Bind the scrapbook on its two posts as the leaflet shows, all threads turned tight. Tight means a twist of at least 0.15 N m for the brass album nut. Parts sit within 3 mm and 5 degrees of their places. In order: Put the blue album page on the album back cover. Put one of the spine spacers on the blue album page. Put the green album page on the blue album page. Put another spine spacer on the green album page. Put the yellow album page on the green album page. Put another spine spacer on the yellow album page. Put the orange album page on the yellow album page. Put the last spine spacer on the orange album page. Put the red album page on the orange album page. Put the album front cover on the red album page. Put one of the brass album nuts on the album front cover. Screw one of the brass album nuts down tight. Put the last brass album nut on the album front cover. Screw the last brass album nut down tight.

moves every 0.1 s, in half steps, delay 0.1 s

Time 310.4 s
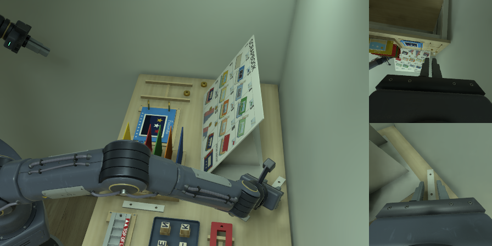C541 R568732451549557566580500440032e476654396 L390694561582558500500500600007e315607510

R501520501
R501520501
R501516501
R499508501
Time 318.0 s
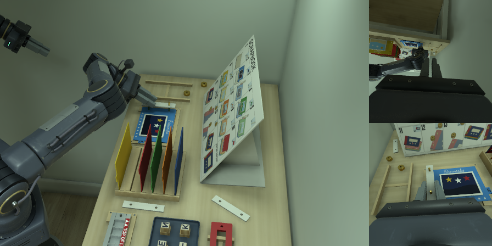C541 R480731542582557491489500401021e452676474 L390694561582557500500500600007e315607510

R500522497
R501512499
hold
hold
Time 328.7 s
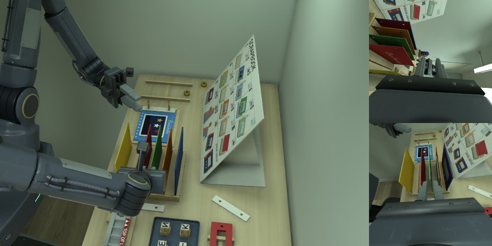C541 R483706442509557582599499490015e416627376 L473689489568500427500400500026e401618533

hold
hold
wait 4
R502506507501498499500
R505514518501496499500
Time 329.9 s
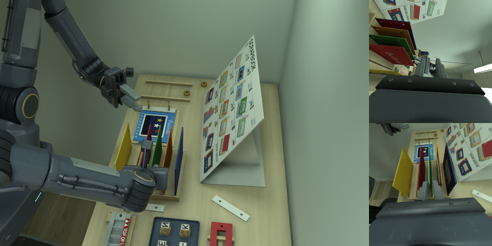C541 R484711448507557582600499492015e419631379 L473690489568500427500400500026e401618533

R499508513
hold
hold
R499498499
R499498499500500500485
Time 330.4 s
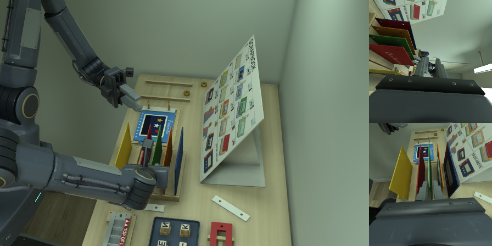C541 R484712450507557582600499492015e421632380 L473689489568500427500400500026e401618533

hold
hold
hold
R497494500
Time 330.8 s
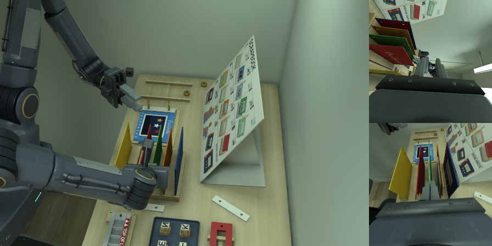C541 R484712450507557582600499492002e421632380 L473689489568500427500400500026e401618533

R497478500
R497458500
R497436497
R497422497
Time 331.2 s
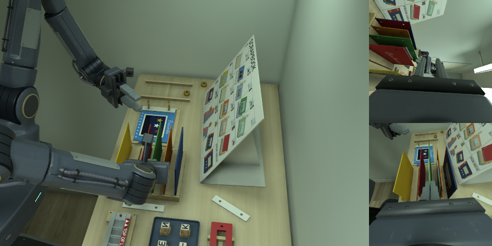C541 R484707451507557582600499492002e419630380 L473689489568500427500400500026e401618533

R497404500
R497394500
R496394499504502507500
R496406499509506517500
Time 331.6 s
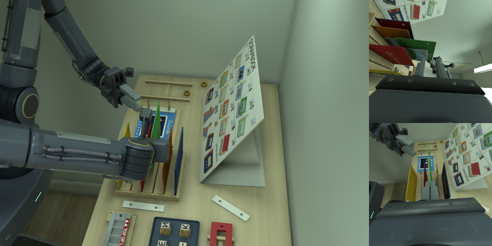C541 R484687451507557582600499492001e412623381 L473689489568500427500400500026e401618533

R497442497515510525500
R497482497516512529500
R496504496518514534500
R497506497518512534500
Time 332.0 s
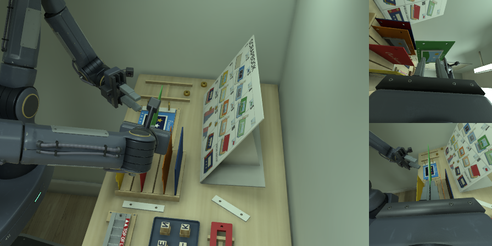C541 R484677450503550586597519485001e410621380 L473690489568500427500400500026e401618533

R497506497518512534500
R497506497518512534500
R497506497516514532500
R497506497515514534500
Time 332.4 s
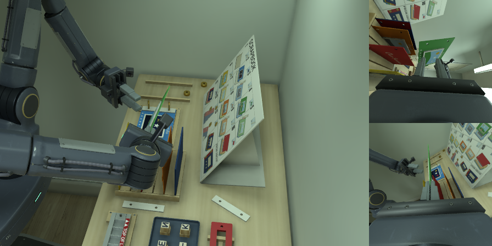C541 R484679450500540592587544481001e413625378 L473689489568500427500400500026e401618533

R497506497516512532500
R499506496518512534500
R499506496516514532500e510512496
R499506496515514534500
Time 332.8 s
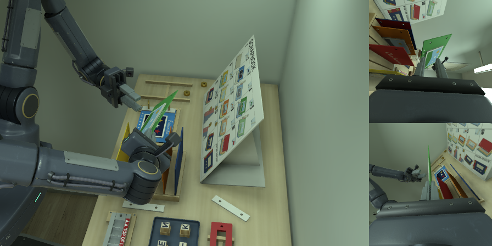C541 R484681449501529596572567479001e416627376 L473689489568500427500400500026e401618533

R499506496518512534500
R501506496518512534500
R501506496518514534500
R499506496516514532500 L499498499
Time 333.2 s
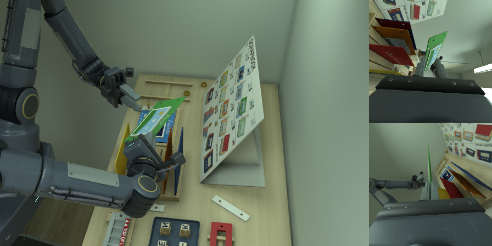C541 R484682449504518598551584482001e417630374 L473689489568500427500400500026e401618532

R499506496516512532500 L503494494
R501506496515512534500 L510488490500498500500
R501506496516512535500 L511486489
R500506494516512532500 L511486489501498499500
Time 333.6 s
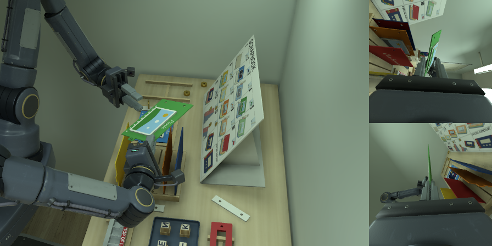C541 R485684448510509599527596489001e419632372 L474688488569500427500400500026e401617532

R500506494515512531500 L511488491
R500506494515512528500 L510488490
R500504497510510521500 L512492484500498500500
R500502497507506515500 L519496477
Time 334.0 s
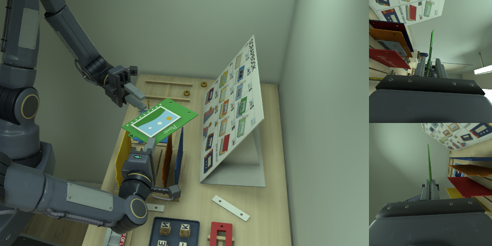C541 R485686448518501598505600498001e419633370 L477686486569500428500400500026e401616530

R499498499504502507500 L525498468
L528498468
L522498471
L517498477
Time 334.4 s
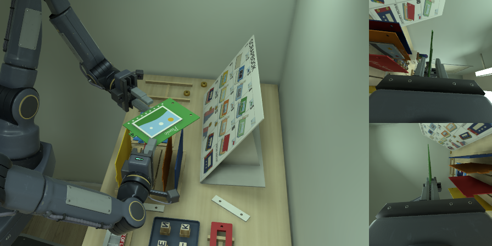C541 R486686447519500598500600500001e419634369 L483686480569500428500400500026e404617531

L508498489
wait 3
L497498500500500500474
hold
hold
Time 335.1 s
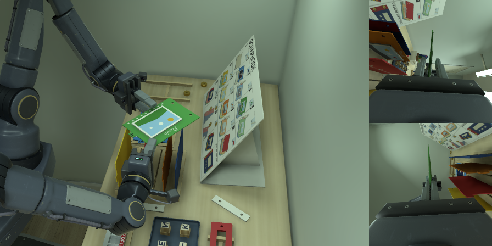C541 R486686447519500598500600500001e419634369 L485686478570500428500400500026e406619532

L497498497
hold
R497500497 L497498497
hold
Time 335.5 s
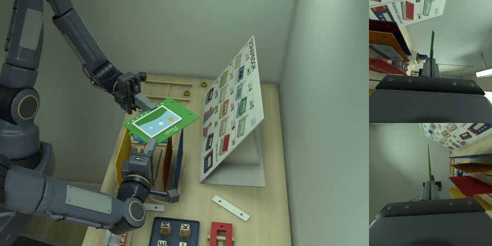C541 R486686447519500598500600500001e419634369 L485686478570500428500400500002e406618532

hold
hold
R497498500500500500514
hold
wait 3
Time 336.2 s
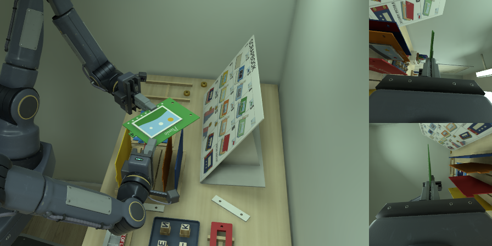C541 R486686447519500598500600500010e419634369 L485686478570500428500400500001e406619532

hold
R496498490
R494498477
R491498461 L494498509500496500500
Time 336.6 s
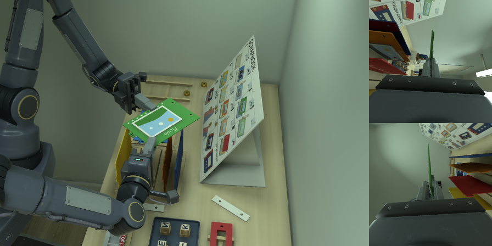C541 R485686446519500598500600500015e419634369 L485686478570500428500400500001e406619532

R488498449e488492483 L491496527500490500500
R486498451 L485496550501480501500
R489500462 L479498571501472501500
R493500476 L476506585503466503500
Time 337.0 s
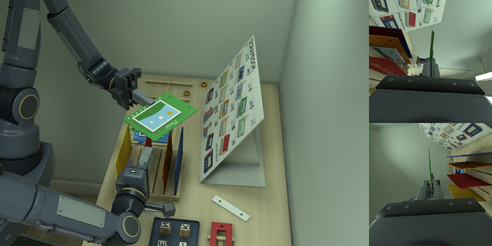C541 R484686437519500598500600500015e417632365 L483686485576501436501400499001e403616530

L475516592501462504500
R497498497 L472528598501460504500
L470540599500462503500
L470552597501462501500e498532551
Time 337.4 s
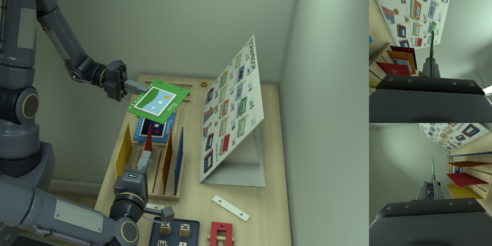C541 R483686435519500598500600500015e416632364 L477690505591504459504400499001e399613527

L473560594503464503500e500544564
L473574585501466504500
L478582565500474503500
L485592547501480501500
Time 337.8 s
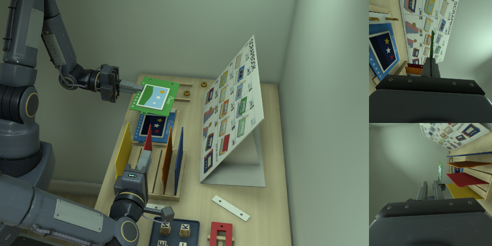C541 R483686435519500598500600500015e416632364 L472704524598507482506400499001e399622539

L492594523
L496582504
L499558496
L499534496e502544524
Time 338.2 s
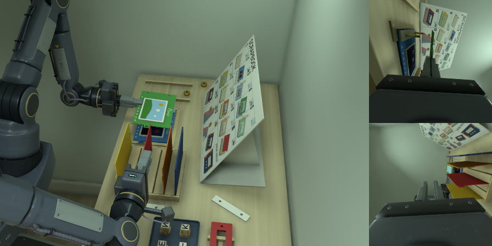C541 R483686435519500598500600500015e416632364 L471722528599507488507400499001e402642556

L499512499
hold
hold
hold
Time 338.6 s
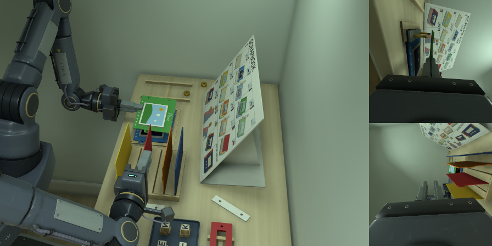C541 R483686435519500598500600500015e416632364 L471726528599507488507400499001e402648559

L497500497
L496504496
L497506497
L499508499
L499508499
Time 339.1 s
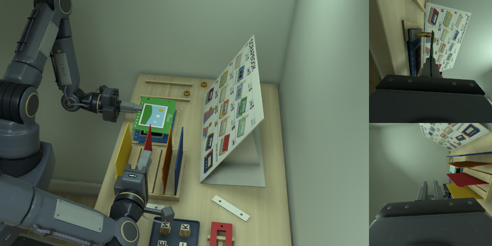C541 R483686435519500598500600500015e416632364 L471727528599507488507400499001e403649559

L497510500
L497510500
L497510500
L497512497
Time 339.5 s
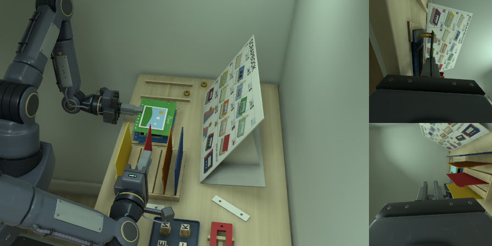C541 R483686435519500598500600500015e416632364 L471729528599507488507400499001e403652561

L497514497500498500500
L499518499
L499518499
L499512499
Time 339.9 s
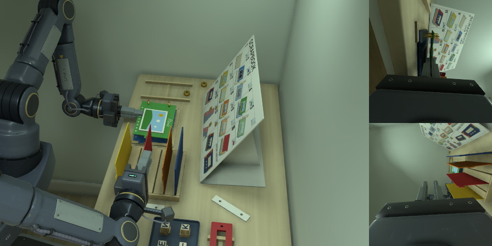C541 R483686435519500598500600500015e416632364 L471732528599507489507400499001e404656562

hold
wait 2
L497498500500500500510
L497498500500500500507
hold
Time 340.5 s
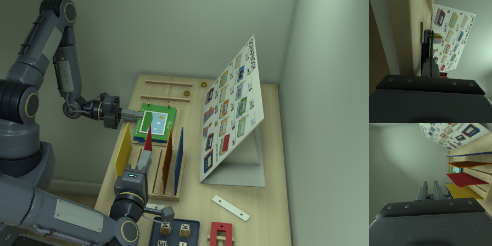C541 R483686435519500598500600500015e416632364 L471734528599507489507400499001e404658563

hold
hold
hold
L493498496
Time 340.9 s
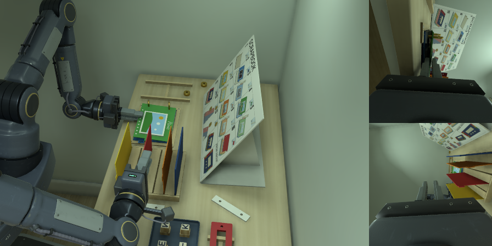C541 R483686435519500598500600500015e416632364 L471734528599507489507400499007e404658563

L484496493
L479496490
L476496490
L476496490
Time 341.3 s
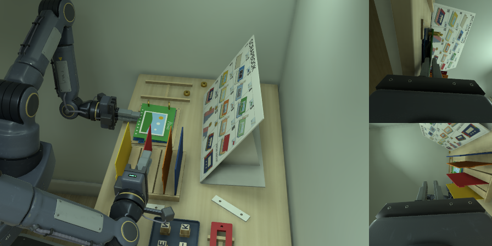C541 R483686435519500598500600500015e416632364 L468734527599507489507400499007e403658563

L476496490
L482498493
L490498496
hold
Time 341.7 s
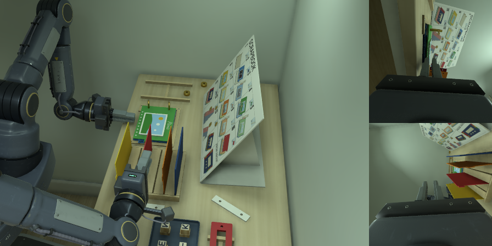C541 R483686435519500598500600500015e416632364 L464734525599507489507400499007e401658564

hold
R494500500497498494500 L499478499500500500525
R489502500493496487500 L500454500
R483506500490492479500 L506430506493500502500
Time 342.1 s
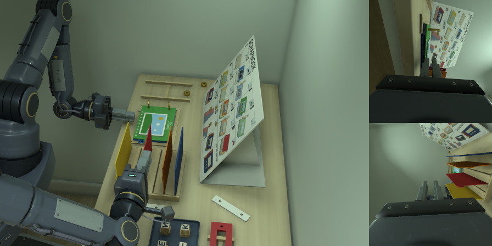C541 R483686435518501598503600499015e416632364 L464731525599507489507400499007e401657563

R480508503487490473500 L517420514487498504500
R479510505484488471500 L533434524478494509500
R476510505484488468500 L543458530471492513500
R476512505484486468500 L549476536466490515500e499450460
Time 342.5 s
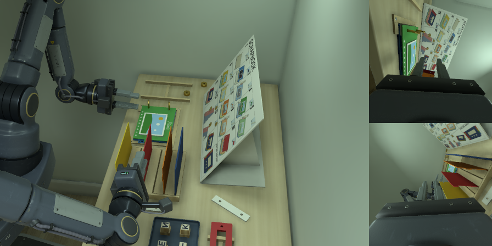C541 R479688436512508599522597490015e416631365 L469717529599511491512401511032e401637552

R476512505484486468500 L549482539466490515500
R477510503485488469500 L547486537468490513500
R477510503484488468500 L549486536466488512500
R477512503483486469500 L549490536465486513500
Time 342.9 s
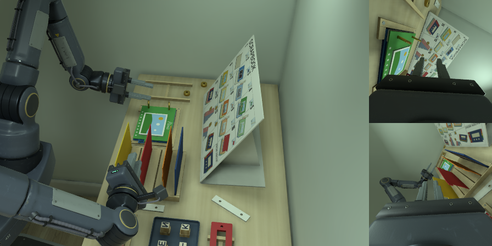C541 R475691437505517598545587482015e415629366 L480714537598520494521409536032e401628545

R477512503483486469500 L546492536466488515500
R477512503484488468500 L547492537468486513500
R479510502485488469500 L546494536469486512500
R479512502484486468500 L549496536466484512500
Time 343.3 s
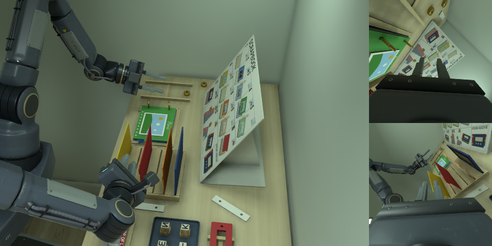C541 R470694438502528596566572478015e412626367 L490713545596528497524423559032e402625541

R479512502483486469500 L547498537468484513500
R477512503483488469500 L549500536468484513500
R479512502484488468500 L547502537469482512500
R479512502485488469500 L546504536468482510500e509520517
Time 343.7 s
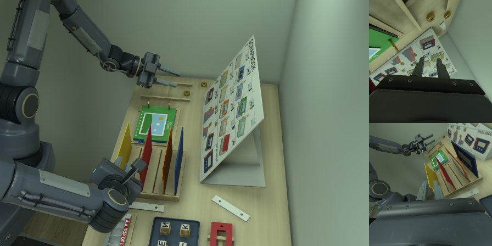C541 R466697439501539592582552477015e409623368 L501713553593537500523442578032e405626541

R479512502485486469500 L547504535468482510500e509524520
R479510502484486468500 L546506539469480512500e512526520
R482510502483488469500 L546506536470478510500e516528521
R480512503483488469500 L546510536470478510500
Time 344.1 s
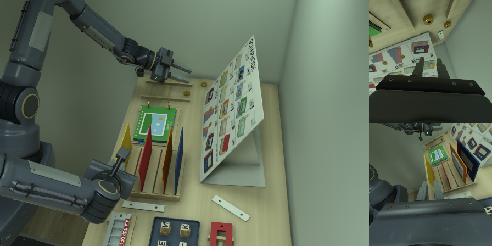C541 R463699439502549587594529481015e405620369 L511715561590544504515463592032e407630545

R480512503484488468500 L547512535470480510500
R483512506485488472500 L544512535472480509500
R486514509487490476500 L542512535473478507500e538524501
R490518516491492483500 L547518535473478507500e572510472
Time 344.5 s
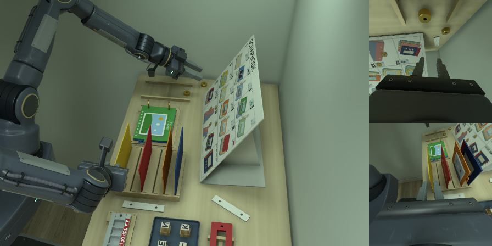C541 R459702441506558581599507487015e401617370 L521718569585552507502483599032e410639551

R498520523497496492500 L556524532473478507500e593510456
R499516518 L563536527480482506500
R497506509499500499500 L565544519489490503500
L554544510
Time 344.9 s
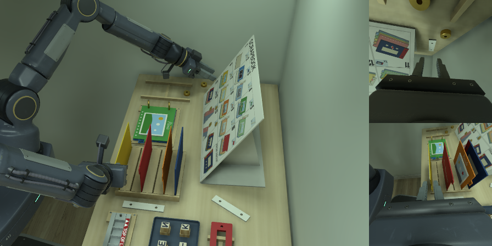C541 R459706444508560580599501490015e403618372 L534725575582557509490499599032e427642545

L540532505
L518516501500498500500
L506504497
hold
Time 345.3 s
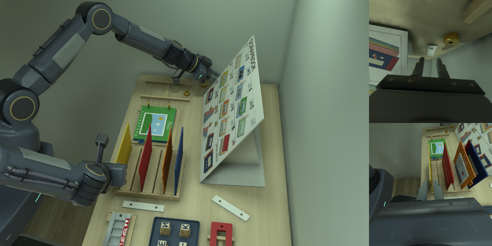C541 R459706445508560580599500490015e402617372 L542731576581557509488500599032e436651543

hold
L499508501
L499518501
L499522501
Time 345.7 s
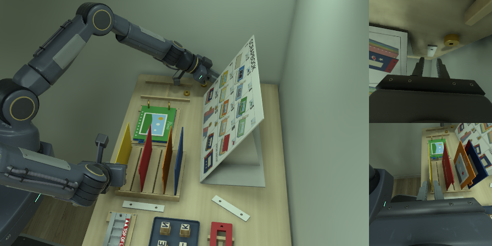C541 R459706445508560580599500490015e402617372 L542732577581557510488500599032e437652543

L501518501
L503518500
L501516499
L499508499
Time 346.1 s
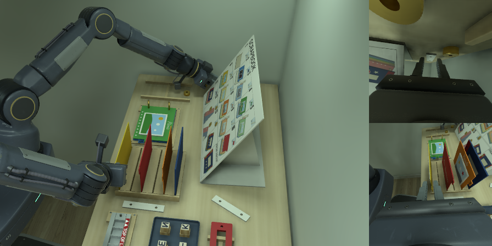C541 R459706445508560580599500490015e402617372 L543737577581557510488500599032e438656544

hold
hold
hold
L499498499500500500468
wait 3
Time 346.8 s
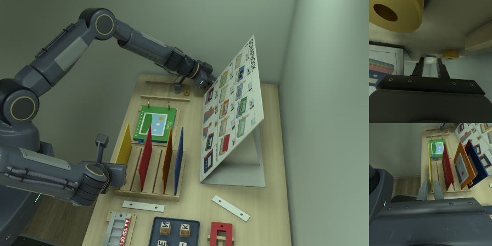C541 R459706445508560580599500490015e402617372 L543738577581557510488500599032e438657545

hold
L497498497
L496490499
L493476499
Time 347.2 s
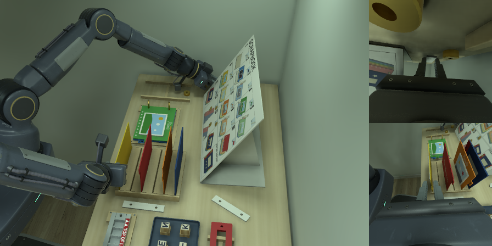C541 R459706445508560580599500490015e402617372 L543738577581557510488500599021e438657545

L479458496
L453448494
L429440493
L414436489
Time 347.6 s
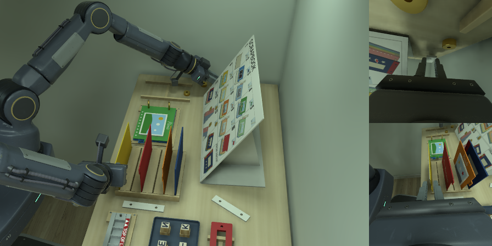C541 R459706445508560580599500490015e402617372 L538731577581557510488500599021e433650545

L406438479500502500500
L399446466500506500500
L400466451499510499500
L401482438499512499500
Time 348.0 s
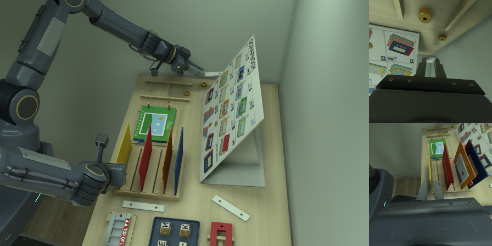C541 R459706445508560580599500490015e402617372 L519719572581557509489499599021e416634545

L401494429500514500500
L404496427500514500500
L406498428500514500500
L403498428500516500500
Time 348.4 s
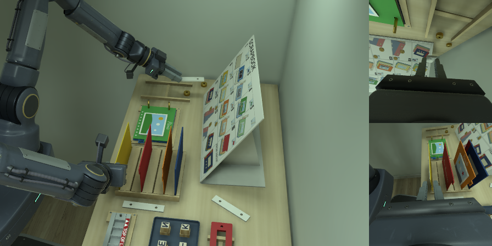C541 R459706445508560580599500490015e402617372 L500716559582557502498500600021e403624540

L408508434500514500500e471470469
L421522440497512500500
L443534456497510500500
L470542476
